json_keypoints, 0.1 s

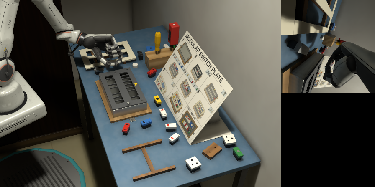R 574 -79 102, 3 -93 -37, 100 5 -6, 0, tips 25 57 154, 27 75 156, 9 62 92, -15 59 82, -31 58 74. Base. Camera -160 -1231 1155, 45 59 -67, 79 -61 -1
{"arm": {"points": [570.5, 32.1, 146.4, 563.6, -79.7, 102.1, 583.5, -78.6, 100.9], "thumb": [24.6, 57.3, 154.1], "index": [26.5, 74.8, 156.1], "middle": [9.4, 62.5, 92.2], "ring": [-14.5, 59.4, 81.8], "little": [-30.9, 58.5, 74.2]}, "base": [0.0, 0.0, 0.000]}

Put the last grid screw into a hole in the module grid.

{"arm": {"points": [558.3, 33.1, 136.7, 558.8, -81.9, 100.7, 578.7, -79.8, 99.8], "thumb": [25.3, 59.9, 153.0], "index": [26.8, 72.4, 154.8], "middle": [9.3, 62.5, 92.1], "ring": [-14.8, 59.8, 81.6], "little": [-30.4, 58.4, 74.1]}}
